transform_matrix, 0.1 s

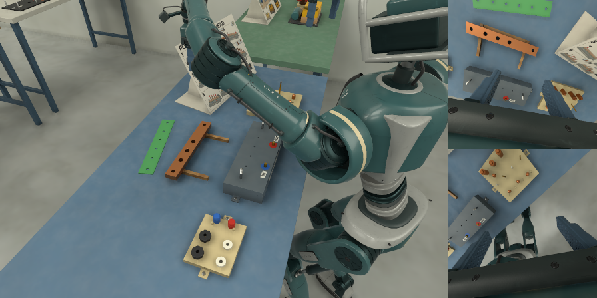R 384 -161 391, 0 0 -100, 0 -100 0, 110. L 524 248 318, 0 0 -100, 60 -80 1, 70. Base. Camera -198 724 736, 57 -46 -68, -63 -78 -1
right matrix: 1.000 0.000 0.000 0.384 0.000 -1.000 0.000 -0.161 0.000 0.000 -1.000 0.391; gripper: 0.110
left matrix: 0.804 0.595 0.004 0.524 0.595 -0.804 -0.003 0.248 0.001 0.005 -1.000 0.318; gripper: 0.070
base: 0.000 0.000 0.000

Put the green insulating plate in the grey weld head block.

left matrix: 0.695 0.719 0.003 0.531 0.719 -0.695 -0.002 0.260 0.001 0.004 -1.000 0.295
